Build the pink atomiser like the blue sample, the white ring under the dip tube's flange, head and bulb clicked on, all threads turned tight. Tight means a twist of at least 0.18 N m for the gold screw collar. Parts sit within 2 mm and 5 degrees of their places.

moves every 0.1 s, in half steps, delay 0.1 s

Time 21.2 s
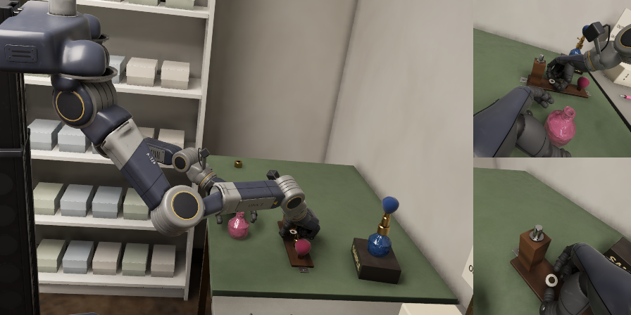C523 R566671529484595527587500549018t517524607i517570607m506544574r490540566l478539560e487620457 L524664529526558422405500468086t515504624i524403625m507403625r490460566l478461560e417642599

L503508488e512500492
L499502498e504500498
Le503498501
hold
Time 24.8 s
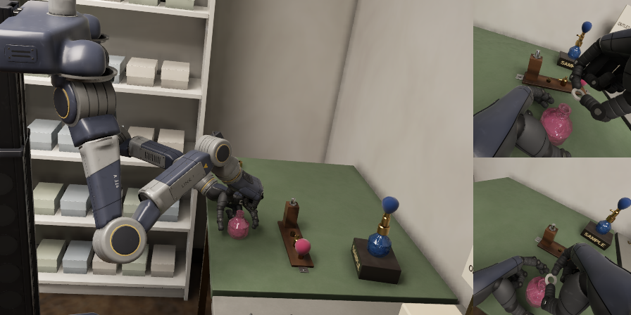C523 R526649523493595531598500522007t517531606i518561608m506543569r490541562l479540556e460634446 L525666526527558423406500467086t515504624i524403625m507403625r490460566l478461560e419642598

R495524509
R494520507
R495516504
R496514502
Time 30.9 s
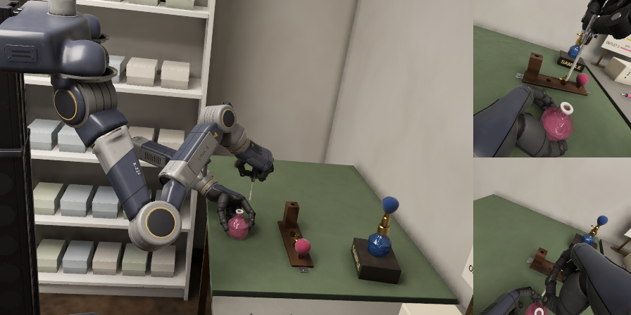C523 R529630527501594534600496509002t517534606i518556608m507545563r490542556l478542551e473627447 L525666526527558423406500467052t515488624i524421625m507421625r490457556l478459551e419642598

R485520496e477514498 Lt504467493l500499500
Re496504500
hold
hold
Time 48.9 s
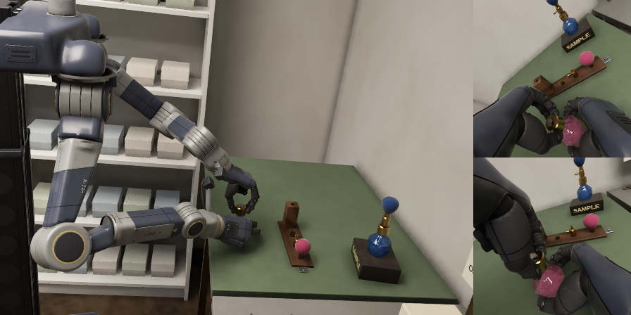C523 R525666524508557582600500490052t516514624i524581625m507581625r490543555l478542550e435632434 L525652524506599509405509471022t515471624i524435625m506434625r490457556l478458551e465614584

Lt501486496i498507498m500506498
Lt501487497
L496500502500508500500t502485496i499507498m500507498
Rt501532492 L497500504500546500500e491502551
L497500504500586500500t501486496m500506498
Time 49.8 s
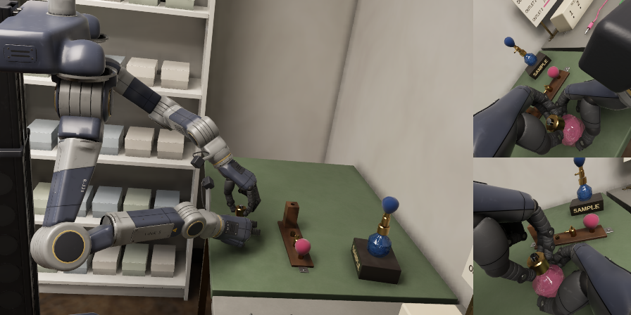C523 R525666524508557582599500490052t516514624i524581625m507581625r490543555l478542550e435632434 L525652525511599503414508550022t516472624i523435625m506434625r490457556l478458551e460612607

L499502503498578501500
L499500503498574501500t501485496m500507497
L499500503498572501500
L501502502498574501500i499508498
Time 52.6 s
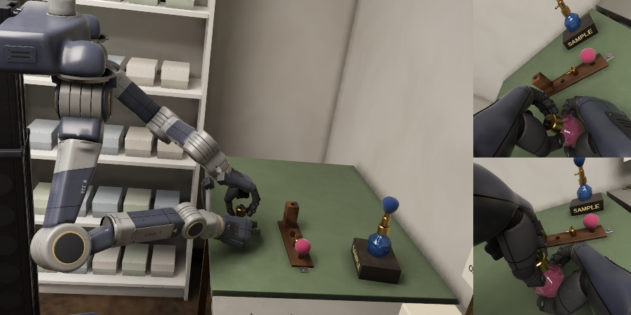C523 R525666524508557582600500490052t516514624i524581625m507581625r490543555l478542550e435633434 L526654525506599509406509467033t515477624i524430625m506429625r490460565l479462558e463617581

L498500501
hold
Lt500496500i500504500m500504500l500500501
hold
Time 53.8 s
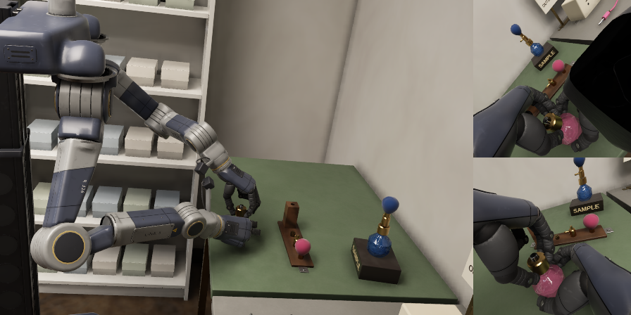C523 R526666524508557582599500490052t516515624i524581625m507581625r490543555l478542550e435633434 L525654525510599505405508529022t516471624i524434625m506434624r490460563l479461557e458619598

L499500503498586501500t502471488i498515495m500513494r500500497l500500498
L499500503497580499500t501474490i498514496m500512495r500499497l500500498
L499498503497578499500t501477492i499512497m499511496l500500498
L501498502500578500500t501480493i498510497m500509497r500499498l500499498
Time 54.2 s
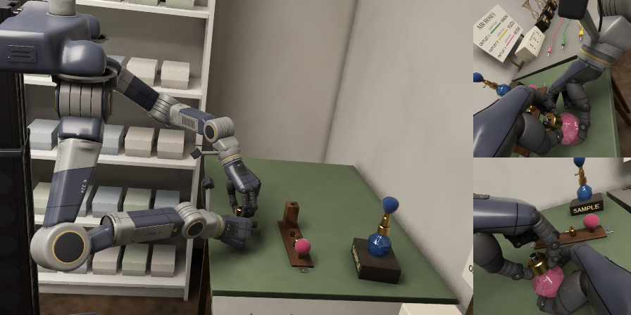C523 R525666524508557582599500490052t516514624i524581625m507581625r490543555l478542550e435633434 L525655525511599498442508581022t516471623i524434625m506434624r490460559l479460554e458613609

L501500502500580500500t500482494i499509497m500508497r500499498
L501500502498584501500t500484495m500507497l500499499
L500498500498574501500t500485496i499508498r499499499l500499499
L497498499497542499500t500483495i498509498m500509497r499499499
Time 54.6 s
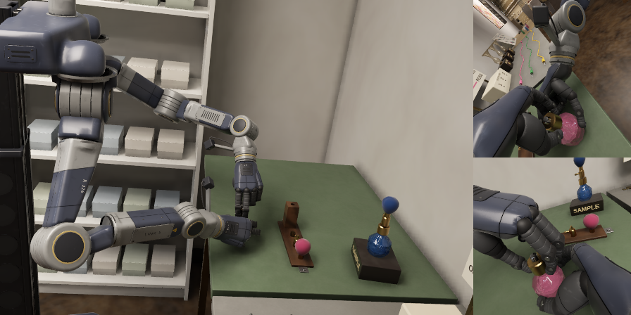C523 R525666524508557582599500490052t516514624i524581625m507581625r490543555l478542550e435633434 L526655525506599491506508599022t515471624i524434625m506434624r490458557l479459552e467606599

Lt501479493i498510497m500509497
Lt501477492i498510497m500510497r500499499
Lt502475492i499513497m500512496
Lt501485496i499508498m500507498
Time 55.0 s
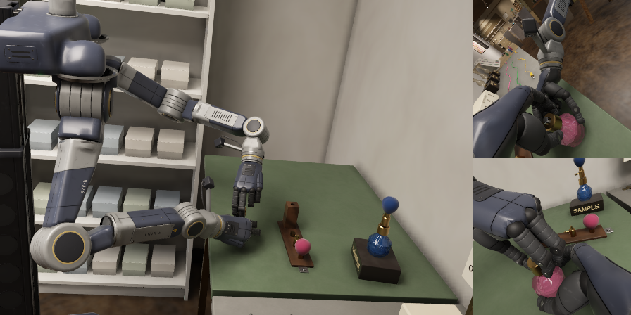C523 R525666524508557582599500490052t516514624i524581625m507581625r490543555l478542550e435633434 L526654525505599489518509598022t515472624i523434625m506434624r490458556l478458551e467606598

Lt500498500i500501500m500501500
L498498501502484499500t500501500i499498500m500498500r500501500e494500516
L498500501502450499500t500502500i500497500m500497500
L496500502500424500500t501502500i500497500m500497500
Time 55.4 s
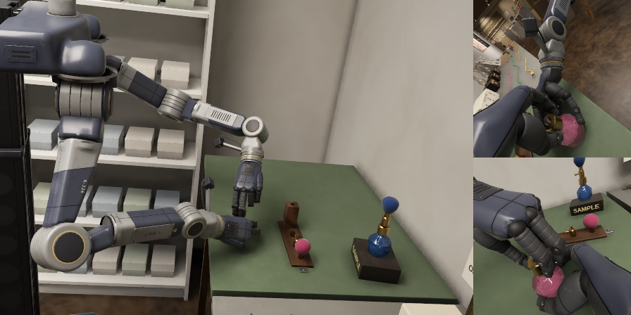C523 R525666524508557582599500490052t516514624i524581625m507581625r490543555l478542550e435632434 L526654525506599491513509599025t514473624i524434625m506433625r490457556l478458551e467605599

L496500500500416500500m500498500e457538540
L496498500499418498500i500499500e457552512
L497498499497418499500t500502500r500500501l500501501
L499498498500416500500r500501504
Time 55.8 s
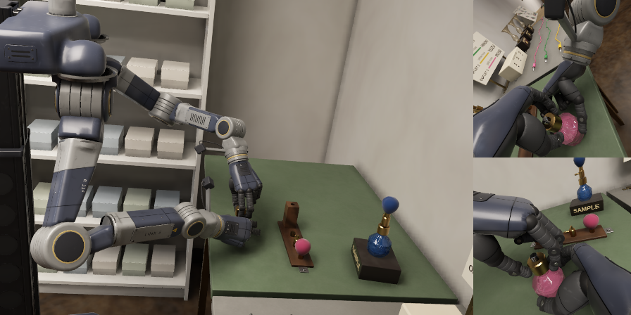C523 R525666524508557582599500490052t516514624i524581625m507581625r490543555l478542550e435632434 L525655525511599497449508585029t515475624i524431625m506431625r490458556l478458551e456616607

L499498498500416500500i500499500m500499500r500501503l501502505
L499498498500410500500r500501507
L499500498502402499500l500501503
L500500500502394499500l501501503
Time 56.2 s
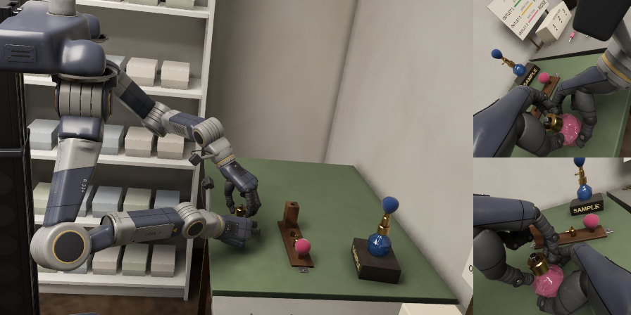C523 R525666524508557582600500490052t516514624i524581625m507581625r490543555l478542550e435632434 L525654525511599502411509544032t515477624i524430625m506430625r490459560l479460555e455621601

L500502500502390499500r500500502
L497500499503410501500r500500502l501501502e532478409
L496500500503454501500l500500502
hold
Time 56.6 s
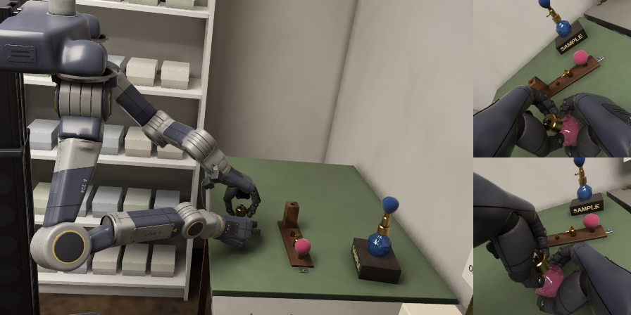C523 R525666524508557582600500490052t516514624i524581625m507581625r490543555l478542550e435632434 L526654524507599509405509472032t515477624i524430625m506430625r490460565l479462558e460620581

L497500504
hold
hold
hold
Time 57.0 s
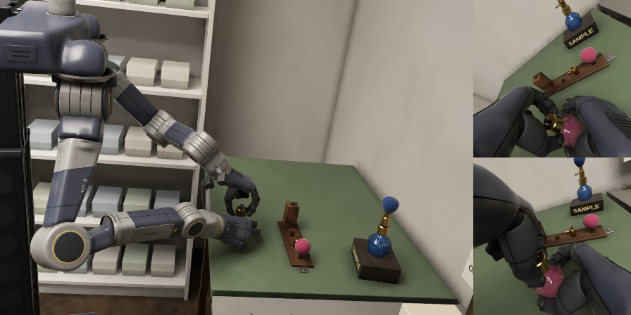C523 R525666524508557582599500490052t516514624i524581625m507581625r490543555l478542550e435632434 L526654525506599510406509466032t515477624i524430625m506430625r490460566l479461559e461620579

L498500501
L499500503
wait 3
Lt500495500i500504500m500504500
hold
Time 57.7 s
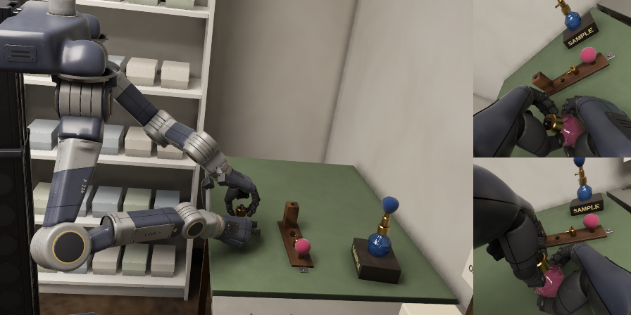C523 R525666524508557582600500490052t516514624i524581625m507581625r490543555l478542550e435632434 L526654525506599510406509467032t515477624i524430625m506430625r490460566l479461559e461620579

Li500504500m500504500
L498500501500508500500t500496499i500501500m500501500
L499500503500546500500t501485496i499506499m500505498r500500498l500499499
L497500504500588500500t503473490i498511496m500511495r500500497l501500497
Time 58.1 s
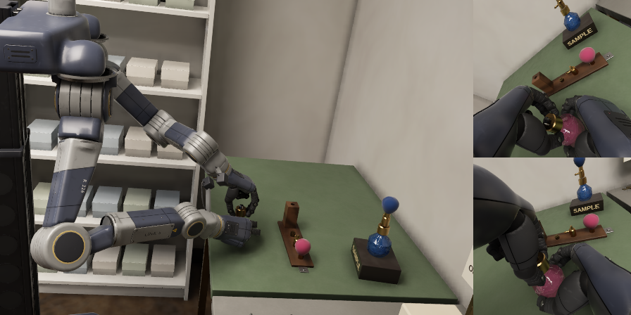C523 R525666524508557582600500490052t516514624i524581625m507581625r490543555l478542550e435632434 L526655524506599510404509474026t515474624i524433625m506433625r490460566l479461559e460621584

L496500506500606500500t503469488i498514495m500513494e467512599
L498498505497608499500i498515495m499513495r500500497l501499497
L499498503497600499500t501471489i498516495r500500497l501500497
L498498501499592498500e504468556
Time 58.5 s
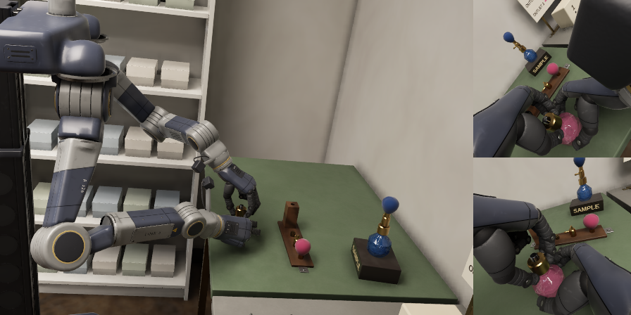C523 R525666524508557582599500490052t516514624i524581625m507581625r490543555l478542550e435632434 L525655525511599503413508548021t517471623i523434625m506435624r490460562l479461556e454621602

L499498503500586500500t500474491i499515496m500512496r500500497l500500498
L499498503498582501500t499477492i499513496m501510496l500500498
L499500503498582501500t498481494i499511497m501508497r500499497
L501500502498586501500t498484495i498508497m501507497l500499498
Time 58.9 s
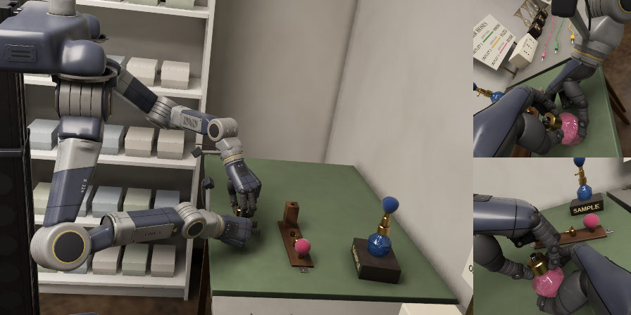C523 R525666524508557582599500490052t516514624i524581625m507581625r490543555l478542550e435632434 L525655525510599496459508591021t516471624i524434625m505435625r490460559l479461553e459613606

L501500502498590501500t498487496i499507498m500506498
L500498500497578499500t498488497r499499498
L500498500497542499500t498486496i499508498m500507498l500499499
L497498499t499482495i498510498m500508497r499499499
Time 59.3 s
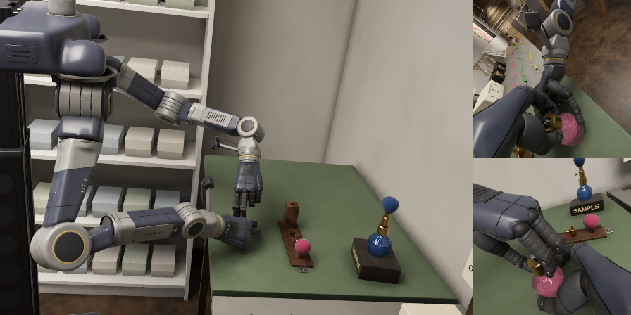C523 R526666524508557582599500490052t516514624i524581625m507581625r490543555l478542550e435633434 L526655525506599490516509598022t515472624i524434625m506434625r490459557l479460551e467607597

Lr500498499l500499500
Lt499481494m500509497l500499500
L498498501t500488497i499506498m500505498r500499500
Lt500498500i500501500m500501500r500501500l500501500
L498498501500484500500t500501500i500499500m500499500l500501500
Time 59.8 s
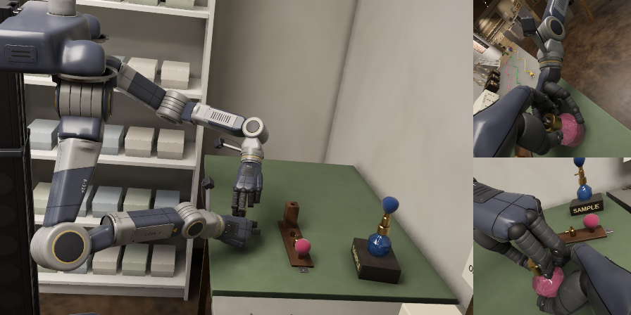C523 R525666524508557582599500490052t516514624i524581625m507581625r490543555l478542550e435632434 L526655525506599490517509598022t515472624i524435625m506435625r490457556l478458551e467607597

L498500501501450502500t500503500i500497500m500497500e473520541
L496500502500422500500t500503500i500496500m500496500
L494500501500414500500e453546536
L495498498500416500500t500502500m500499500
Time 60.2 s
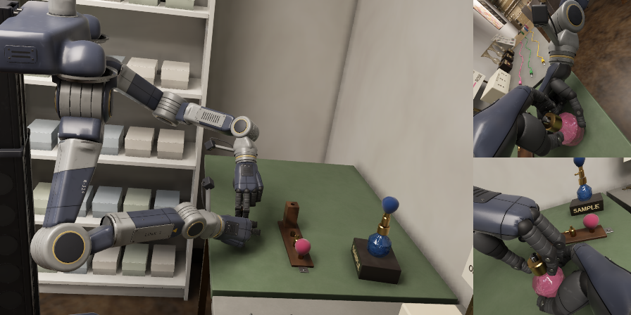C523 R525666524508557582599500490052t516514624i524581625m507581625r490543555l478542550e435633434 L526655525509599494476508597029t515475624i524431626m506431625r490458556l478459551e459614606

L498498496500418500500r500501502l500500502
L499498498499418498500m500499500r500501506l501501503e478532482
L499500498499416498500m501499500l501502506
L499500498500408500500l501501505
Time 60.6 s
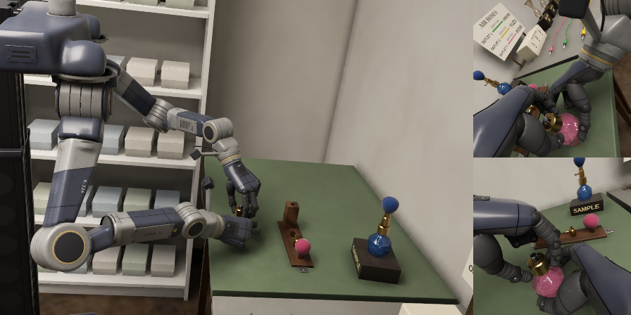C523 R525666524508557582599500490052t516514624i524581625m507581625r490543555l478542550e435632434 L526655525511599499429509570031t515476624i524430626m506430625r490459558l478459552e455619605

L499500498503400501500r500500502
L500500500502394499500r500500502l500500502e530498413
L500500500502390499500r500500502l500500502
L498498501502414499500r500500502
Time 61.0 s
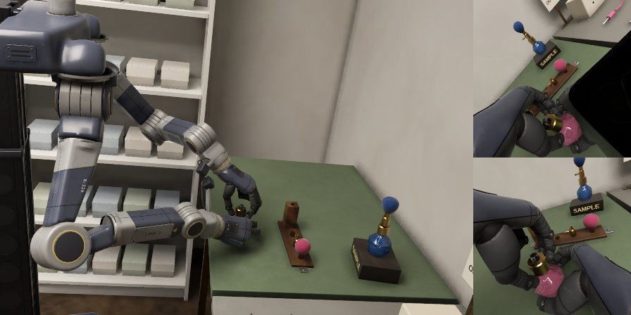C523 R525666524508557582600500490052t516514624i524581625m507581625r490543555l478542550e435632434 L526655525509599506400509505032t515477624i524430626m507429625r490459563l478461557e456623590

Rt500532491i497483497m500485497 L496500500503458501500r500500502
Ll501500501
Li499499500
Lr500500501
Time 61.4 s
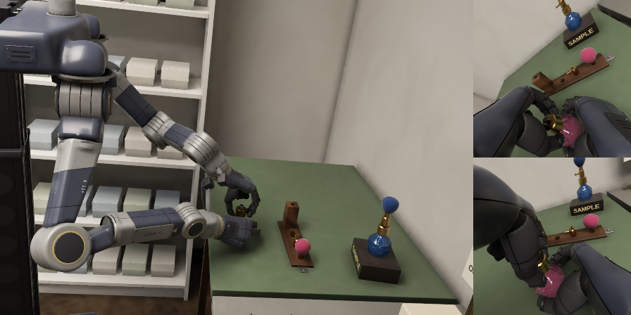C523 R525666524508557582600500490052t516514624i524581625m507581625r490543555l478542550e435633434 L526655525506599510406509466032t515477624i524430626m507429625r490459565l478461559e460621579

hold
Lt500496500i500505500m500504500
Lt500495500i500506500m500505500
L498498501500502500500
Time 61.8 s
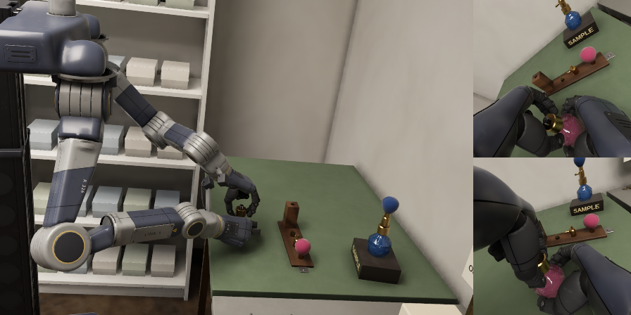C523 R525666524508557582600500490052t516514624i524582625m507581625r490543555l478542550e435632434 L526655525506599510406509466029t515475624i523431626m507431625r490459566l479461560e460621579

Lt500497499i500502499m500501499
L499500503500508500500t501485496i499507498m499505498r500500498l500500498
L497500504500546500500t503475492i499512496m499509496r500500497e488510550
L497500504500588500500t503471490i498514496m499511496l501500497
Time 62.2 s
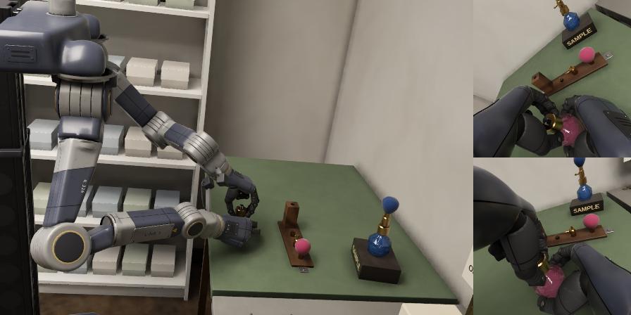C523 R525666524508557582600500490052t516515624i524582625m507581625r490543555l478542550e435633434 L526655524506599510404509474023t515473624i523434625m506435624r490459565l479461559e459622583

L498498505498606501500r500500497
L498498505497608499500i498515495m500511496r500500497l501500497e476496589
L497498504499600498500t501476491i498514495m500510496
L499500503499592498500t500479493i499513496m500509497r500500497l500500498
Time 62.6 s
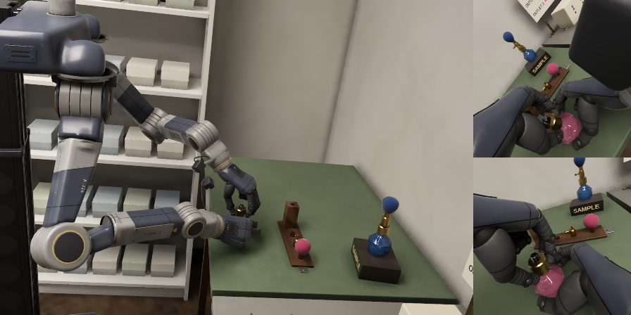C523 R525666524508557582599500490052t516515624i524582625m507581625r490543555l478542550e435632434 L525655525511599503413508548021t516471624i524434625m506435624r490459561l479461556e454621602

L499500503498586501500t500483495i499510498m500507498l500500498
L499498503498582501500t500485496i499509498r500499497l500500498
L499500503498582501500t500488496i498508498m501505498l500499498
L499500503498586501500t499490497i498507498m501504498r500499498
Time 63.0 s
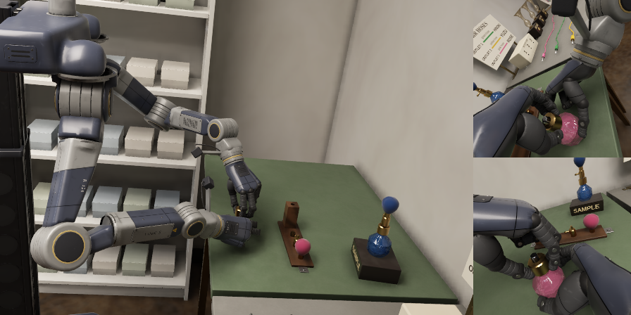C523 R525666524508557582599500490052t516514624i524582625m507581625r490543555l478542550e435632434 L526655525510599496459508591022t515471624i524434626m506435625r490459558l479461553e459614606

L501500502498590501500t499491498i499506498m501504499r499499498l500499499
L500498500498578501500t499490498i499508498m500505499l500499499
L498498501497542499500t500485496i499510497m500507498r499499499
Lt500484495r500499499l500499499
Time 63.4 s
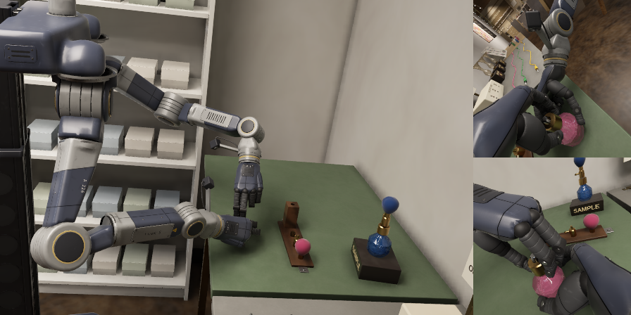C523 R525666524508557582599500490052t516514624i524581625m507581625r490543555l478542550e435633434 L526655525506599491512509599023t515472624i524434625m506434625r490458557l479459552e466608598

L496498502500502500500m500507498
Lt500485496i498509498
hold
Lt501487497i498508498m500507498
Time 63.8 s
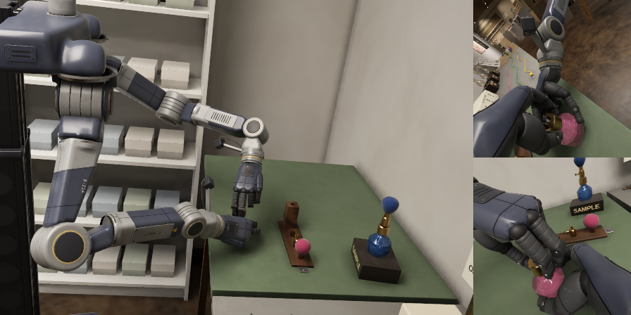C523 R525666524508557582600500490052t516514624i524582625m507581625r490543555l478542550e435632434 L526655525506599490518509598022t514472624i524435626m506435625r490457556l478458551e467608596

Lt501488497i499507498m500505498
L498498501t501489497
Lt501490498i499506499m500504499
Lt501491498
Li499505499
Lt501492498m500503498
Lt500494499i499504499m500502499
L496498502t500498500i500502500m500501500
L496498502500496500500t500501500i500499500m500500501
L498500501502466499500t500502500i500498500m500498500
L496500502502428499500t500503500i500497500m500497500
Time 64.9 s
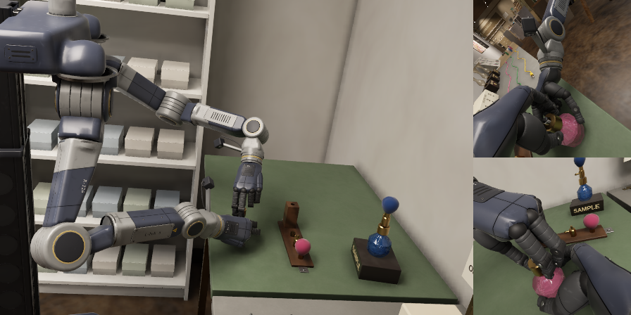C523 R525666524508557582600500490052t516514624i524582625m507581625r490543555l478542550e435632434 L526655525506599490516509598025t514474625i524434626m506434626r490457556l478458551e466608597

L495500503500412500500t500504500i500496500m500496500e450546544
L496498500498414501500t500503500i500495500m500496500r500500503l500501503
L496498497497418499500i500497499r500501504
L498498496499418498500i500499499m500499499r500502507l501502506
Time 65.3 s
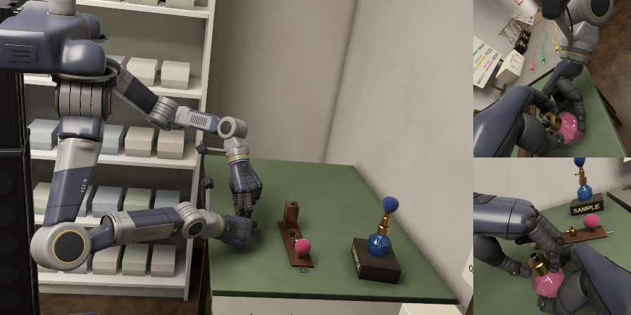C523 R525666524508557582600500490052t516515624i524582625m507581625r490543555l478542550e435632434 L525655525510599496459508591033t514477625i524429626m506430626r490457556l478459551e457616605

L499498498500416500500t501500500l500501504
L499498498500412500500i500501500m500501500r500500504l500500503
L499500498502402499500r500500502l500500502
L500500500503392501500r500500502
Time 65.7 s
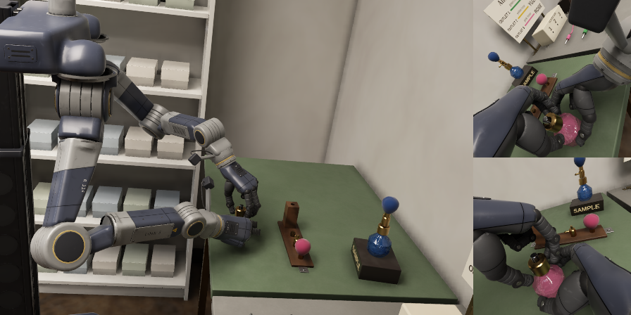C523 R525666524508557582600500490052t516515624i524582625m507581625r490543555l478542550e435632434 L525655525511599502409509540034t515478625i524429625m506429625r490459563l478460557e454624596

L500500500503390501500r500500502
L499500498502402499500r500500502l501500501e536476408
L497500499502444499500
L498498501502482499500r500501501
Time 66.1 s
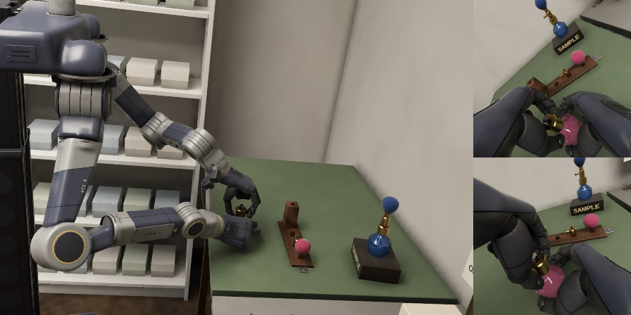C523 R525666524508557582600500490052t516514624i524582625m507581625r490543555l478542550e435632434 L526655525507599508404509474033t515478625i524429625m506429625r490459565l478460558e459622581

L497498504l500501501
hold
Lt500494500i500505500m500505500
hold
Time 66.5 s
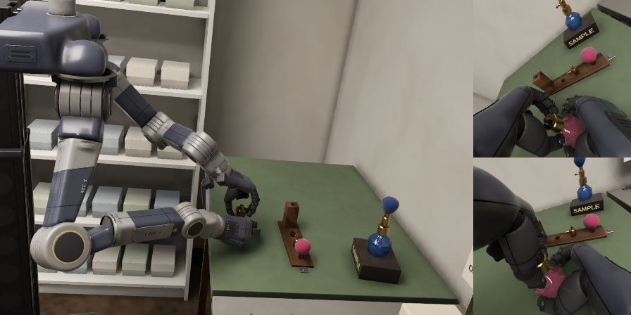C523 R525666524508557582600500490052t516514624i524582625m507581625r490543555l478542550e435632434 L526655525507599510406509466033t515478625i524429625m506429625r490460566l479461560e460621579

Rt500532492i499483498m499484497 L498500501i500506500m500505500
Lt500494498i499502499m500502499r500500499
L499500503500514500500t501484495i499507498m499506497r500500497l501499498
L499500503501556502500t502478493i498509497m499509496
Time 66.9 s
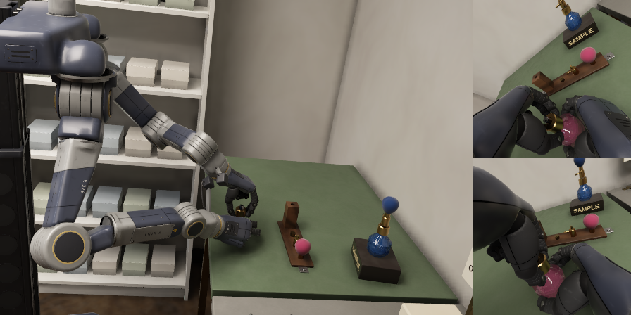C523 R525666524508557582600500490052t516515624i524581625m506581625r490543555l478542550e435632434 L526655525506599510406509468025t515473624i524434625m506434625r490460566l479461560e459622580

L497500504500594500500t502478493i499510497r500500497l501500497
L495500504500608500500t502476491i498512496m500509496r500500497l501500497e468510597
L497498504500608500500t501477492r500500497
L499500503498600501500t501477492i498513496m500510496r500500497l500500498
